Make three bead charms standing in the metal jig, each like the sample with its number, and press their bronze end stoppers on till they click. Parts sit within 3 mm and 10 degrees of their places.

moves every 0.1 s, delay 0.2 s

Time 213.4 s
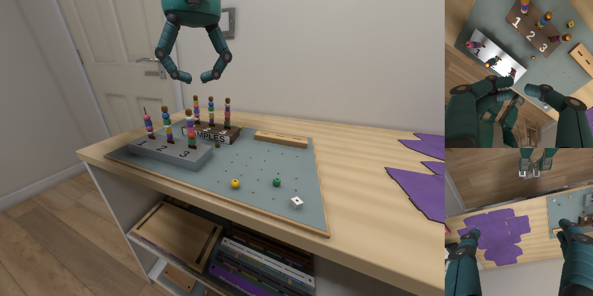C529 R577452258500600500417500555126t500425646i512574647m488574647e618423203 L494507330496600499598504518015t500517629i512485630m488484631e424455328 E534529

L533500543500510500500
L532502543501509500500
L529508539501508500500
L524517533501508500500
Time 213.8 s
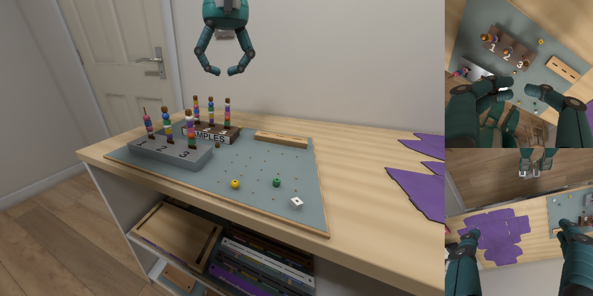C529 R577452258500600500417500555126t500425646i512574647m488574647e618423203 L508506348495600499600505504015t500517629i512485630m488484631e441459332 E534529

L518528523502508500500
L511538514502507500500
L505547507501504499500
L501552502
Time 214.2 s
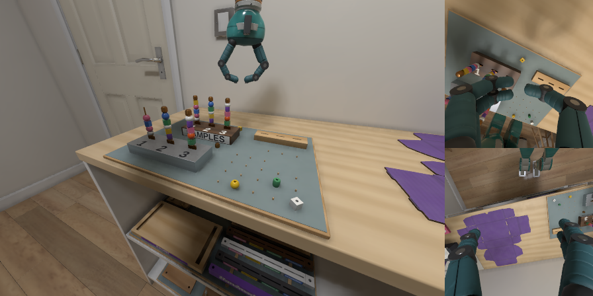C529 R577452258500600500417500555126t500425646i512574647m488574647e618423203 L517515361494600500600506492015t500517629i512485630m488484631e453465333 E534529

L499545500
L500532500
L500517500
hold
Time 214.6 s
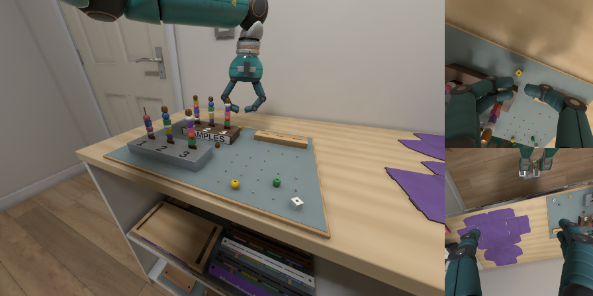C529 R577452258500600500417500555126t500425646i512574647m488574647e618423203 L518535362495600500599505490015t500517629i512485630m488484631e453474332 E534529

hold
hold
L500508501500502500500
L499515502
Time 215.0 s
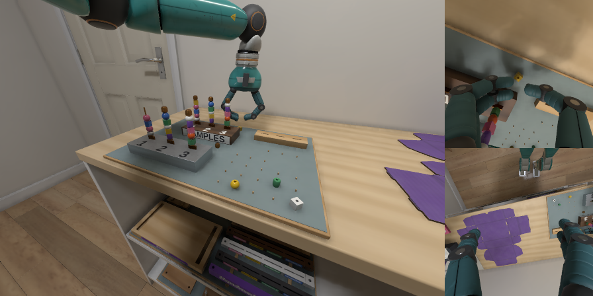C529 R577452258500600500417500555126t500425646i512574647m488574647e618423203 L518538362495600500599505490015t500517629i512485630m488484631e453474332 E534529

L499519501500502500500
L500518501
L500514500
L500508500
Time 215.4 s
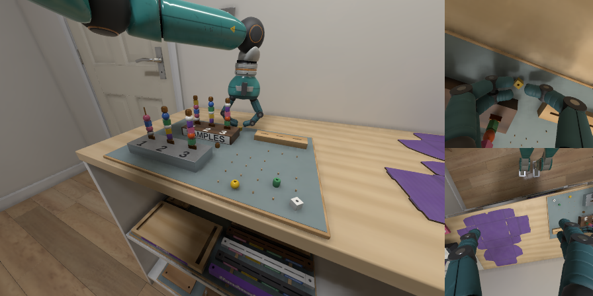C529 R577452258500600500417500555126t500425646i512574647m488574647e618423202 L518545363495600500599505487015t500517629i512485630m488484631e453478332 E534529

L500504500
hold
hold
Lt500496501i500504500m500505500
Lt500495501i500505500
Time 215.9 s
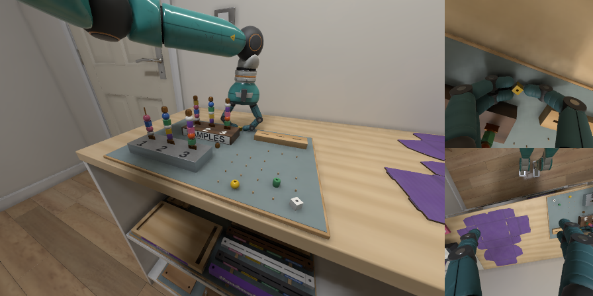C529 R577452258500600500417500555126t500425646i512574647m488574647e618423203 L518547363495600501599505487015t500516629i512485630m488484631e453479332 E534529

Lm500505500
Lt500496500i500505500m500505499
Lt500501500i500499500m500505500
Li500501500m500501500
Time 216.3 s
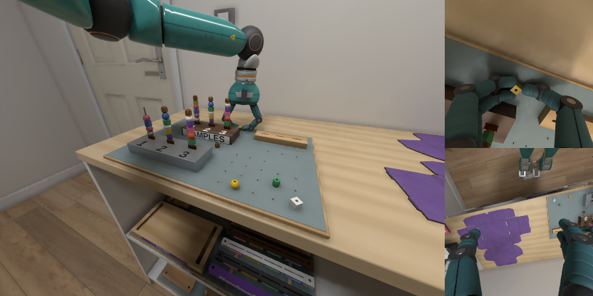C529 R577452258500600500417500555126t500425646i512574647m488574647e618423203 L518547363496600501599505487007t500513629i512489631m488489631e453479332 E534529

Lt500500499i500501499m500500499
Lt500498499i500502499
Lt500498500
hold
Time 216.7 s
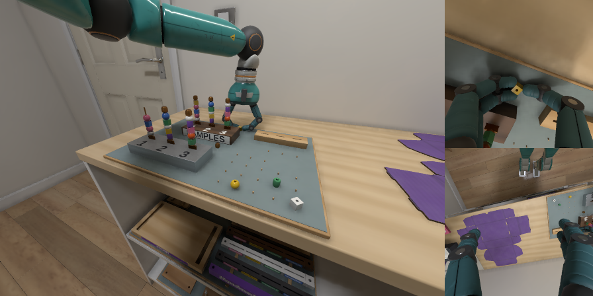C529 R577452258500600500417500555126t500425646i512574647m488574647e618423203 L518547363495600501599505487007t500514629i512489630m488491630e453479332 E534529

hold
L499497500
L499490500
L500476501
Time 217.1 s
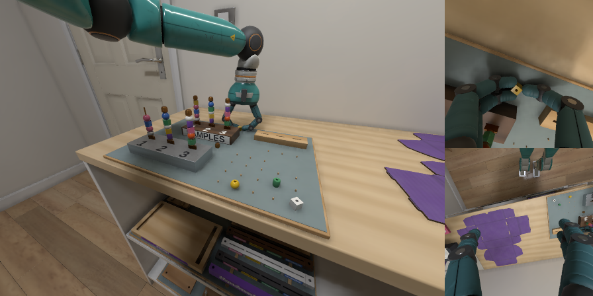C529 R577452258500600500417500555126t500425646i512574647m488574647e618423203 L518547363495600500599505487007t500513629i512489630m488490630e453479332 E534529

L500462500
L499451499500498500500
L497446498500495500500
L489452494499492501500
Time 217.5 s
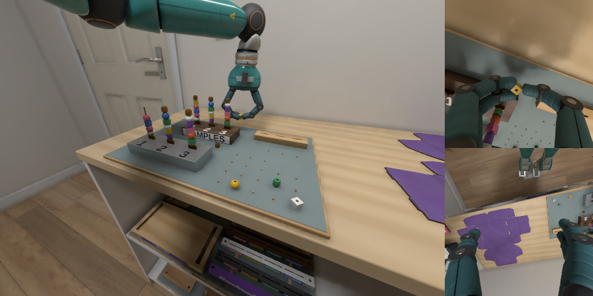C529 R577452258500600500417500555126t500425646i512574647m488574647e618423202 L517531362495600501599505488007t500513629i512489630m488490630e452471333 E534529

L478462489499490501500e477478500
L465478482500488500500e461483497
L454490477500486500500
L449496474499486500500
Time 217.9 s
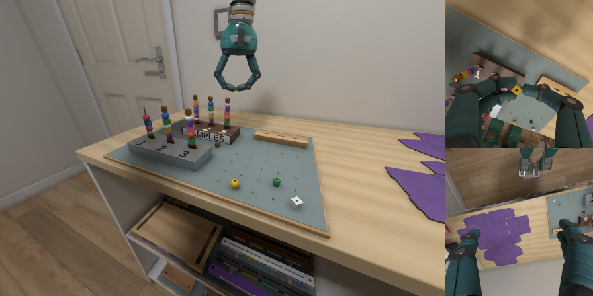C529 R577452258500600500417500555126t500425646i512574647m488574647e618423203 L508515357495600500600505503007t500513629i512489630m488490630e441462332 E534529

L447500472499486500500
L447500472499485501500
L447500473499485501500
L446501473499485500500
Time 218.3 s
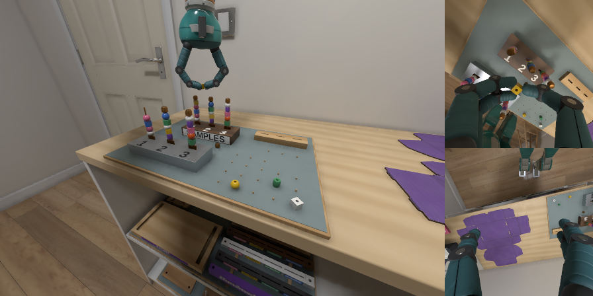C529 R577452258500600500417500555126t500425646i512574647m488574647e618423202 L485514345495600499597505525007t500513629i512489630m488490630e417457325 E534529

L448501473499486500500
L458502478499488500500
L471504484499491500500
L485504492
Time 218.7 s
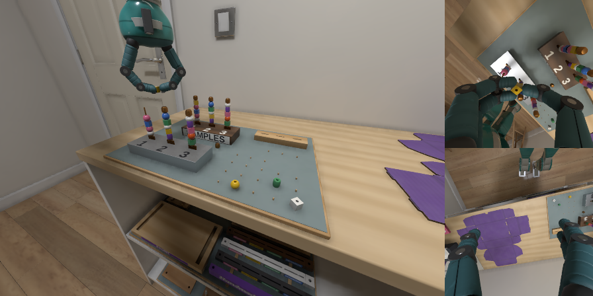C529 R577452258500600500417500555126t500425646i512574647m488574647e618423202 L463514333496600498589505545007t500513629i512489630m488490630e397446309 E534529

L495501498500499501500
hold
hold
L502506502
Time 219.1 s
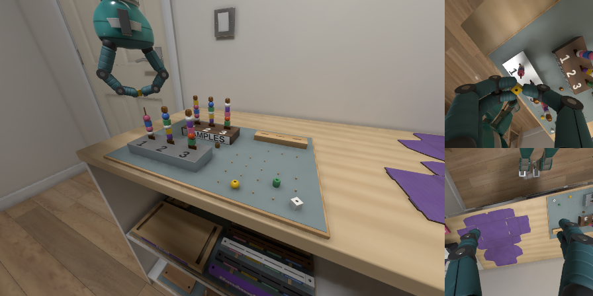C529 R577452258500600500417500555126t500425646i512574647m488574647e618423202 L459515331495600498587505548007t500513629i512489630m488490630e394443305 E534529

L504512503501500500500
L503513503
L501510501
L500508500
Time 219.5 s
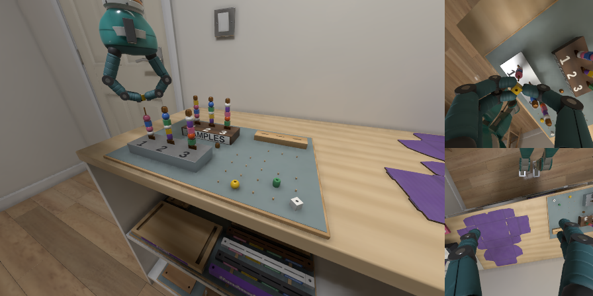C529 R577452258500600500417500555126t500425646i512574647m488574647e618423203 L461519332495600498587505548007t500513629i512489630m488490630e395445307 E534529

L499506500
L500505500
L500505500500498499500
L500506501500485499500
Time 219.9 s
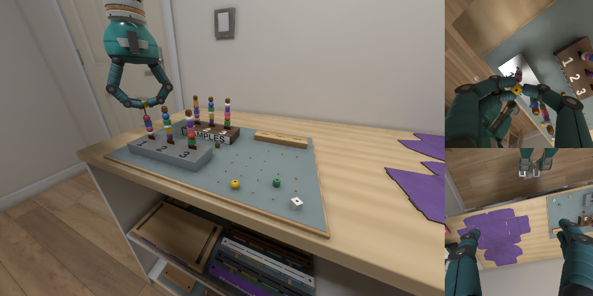C529 R577452258500600500417500555126t500425646i512574647m488574647e618423202 L460522332495600498587505548007t500513629i512489630m488490630e396446308 E534529

L500506501500470500500
L500506501500464500500
L500505502500467499500
L500504501500479499500
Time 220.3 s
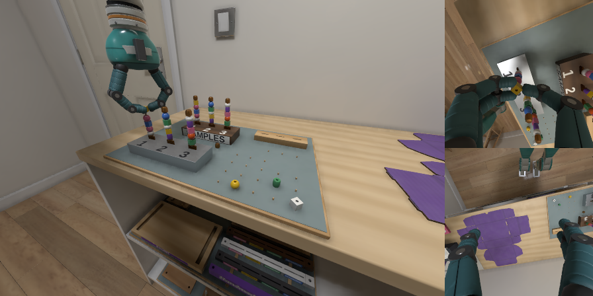C529 R577452258500600500417500555126t500425646i512574647m488574647e618423203 L460525332497600497564504577007t500513629i512489630m488490630e396447308 E534529

L499503500m500500501
Lt500499500i500501500m500500501
Lt500501500i500499500m500499500
Lt500503500i500498500m500498499
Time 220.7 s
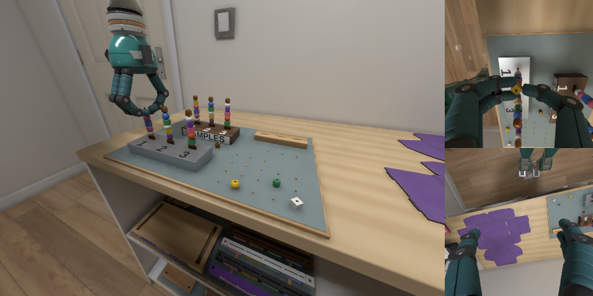C529 R577452258500600500417500555126t500425646i512574647m488574647e618423202 L460526333498600497549504587007t500513629i512489631m488490631e395447308 E534529

Lt500504500i500496500m500496499
hold
Lt500501500m500497500
hold
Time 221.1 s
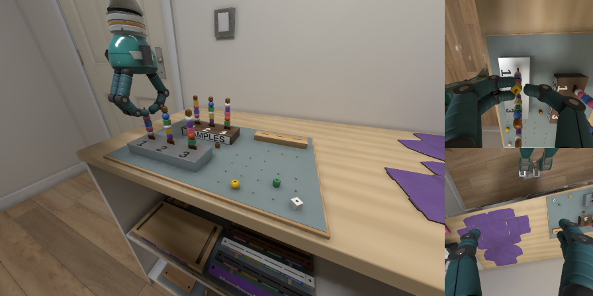C529 R577452258500600500417500555126t500425646i512574647m488574647e618423202 L460526333498600497549504587014t500517629i512486631m488487630e395447308 E534529

hold
hold
hold
L502490500500503500500
L505480500500507500500
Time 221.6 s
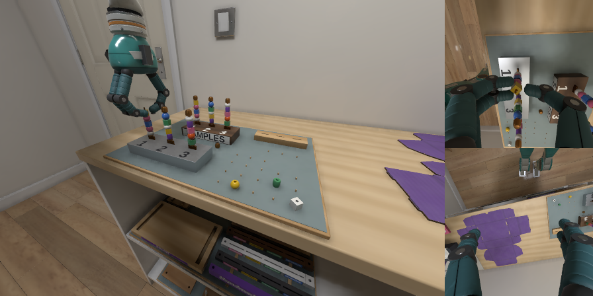C529 R577452258500600500417500555126t500425646i512574647m488574647e618423202 L460526333498600497549504587015t500517629i512485631m488485630e395447308 E534529

L516477499500514500500
L529482499500520500500e518510519
L542490500500525501500e530517530
L550496500500528501500
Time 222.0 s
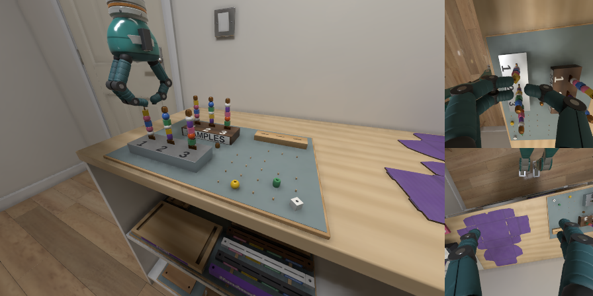C529 R577452258500600500417500555126t500425646i512574647m488574647e618423203 L465518332498600497562503579015t500517629i512485631m488485630e399448311 E534529

L552500499499529500500
L551505499499529500500
L544511499500526500500
L534521499500524500500
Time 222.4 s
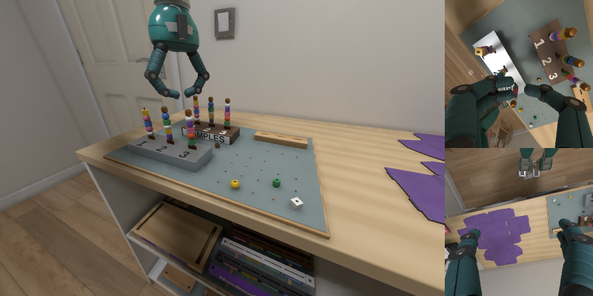C529 R577452258500600500417500555126t500425646i512574647m488574647e618423202 L487517333496600498589505546015t500517629i512485631m488485630e418458325 E534529

L522532500500522500500
L512540500501520499500
L505537499501513499500
L501529499
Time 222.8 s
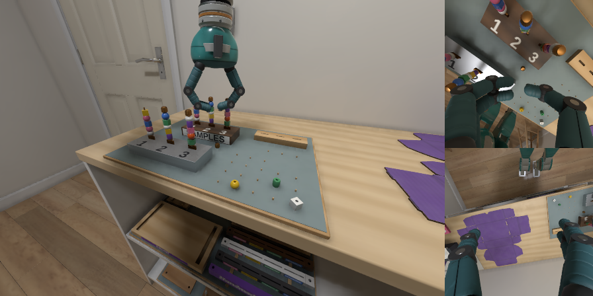C529 R577452258500600500417500555126t500425646i512574647m488574647e618423203 L500528333494600499599506511015t500517629i512485631m488485630e429468330 E534529

L500516500
hold
hold
hold
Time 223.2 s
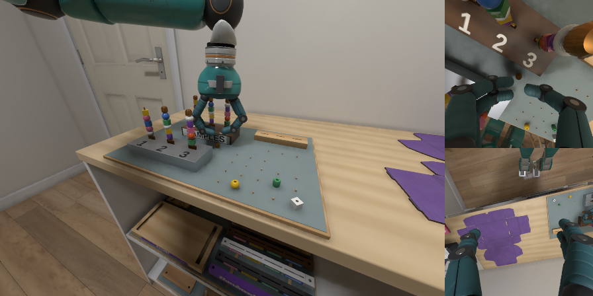C529 R577452258500600500417500555126t500425646i512574647m488574647e618423202 L501538333495600500600505503015t500517629i512485631m488485630e430472330 E534529

L500507501
L499515502
L499519501
L500519501
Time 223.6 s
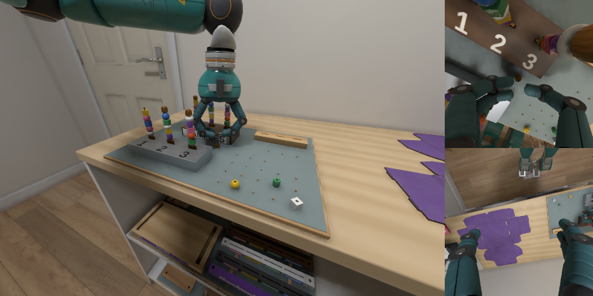C529 R577452258500600500417500555126t500425646i512574647m488574647e618423203 L501541333495600500600505503015t500517629i512485631m488485630e430473330 E534529

L500514500
L500508500e502500501
hold
hold
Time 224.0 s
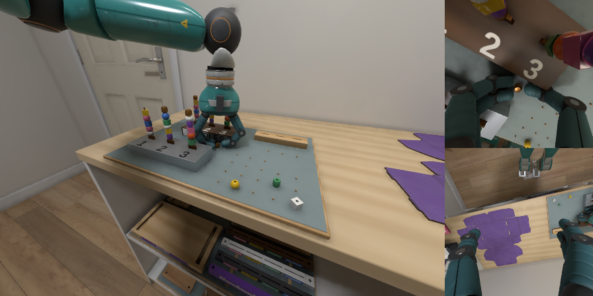C529 R577452258500600500417500555126t500425646i512574647m488574647e618423203 L501547333495600500600505503014t500516629i512485631m488485630e431475330 E534529

Lt500501501
Lt500495501i500505500m500505500
hold
Li500505500
Lt500497500i500505500m500505500
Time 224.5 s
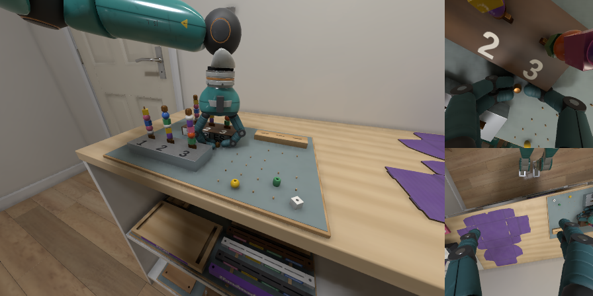C529 R577451258500600500417500555126t500425646i512574647m488574647e618423203 L501547333495600500600505503011t500514629i512487631m488487630e431475330 E534529

L499502500t500497500i500505500m500505500
Lt500502500i500505500m500499500
Lt500500499i500501499m500500499
hold
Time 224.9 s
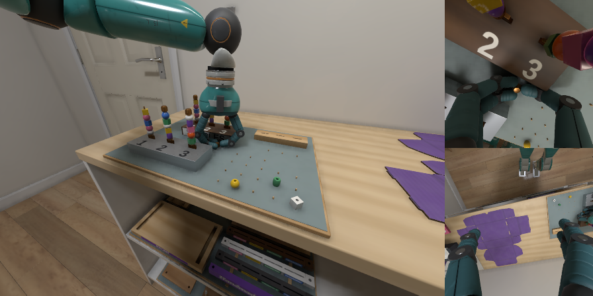C529 R577451258500600500417500555126t500425646i512574647m488574647e618423203 L501547333495600500600505503003t500511629i512492631m488491631e430475330 E534529

Lm500502500
hold
Li500501500
hold
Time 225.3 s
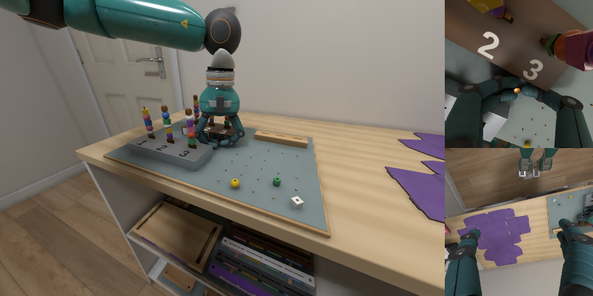C529 R577451258500600500417500555126t500425646i512574647m488574647e618423203 L501547333495600500600505503004t500512628i512492630m488491630e431475330 E534529

L500501500
L500499500
L500494500
L500483500
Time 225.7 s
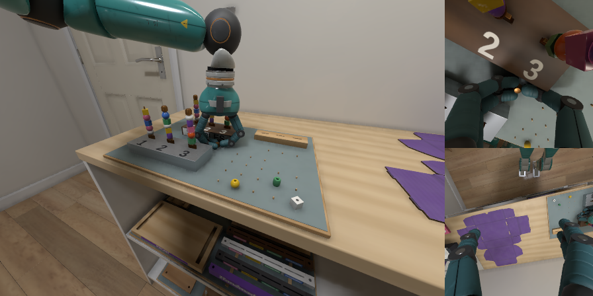C529 R577451258500600500417500555126t500425646i512574647m488574647e618423203 L501547333495600500600505503004t500512629i512492630m488491631e431475330 E534529

L500469500m500501499
L499458500500498500500
L496450500500494500500
L487451500499490500500
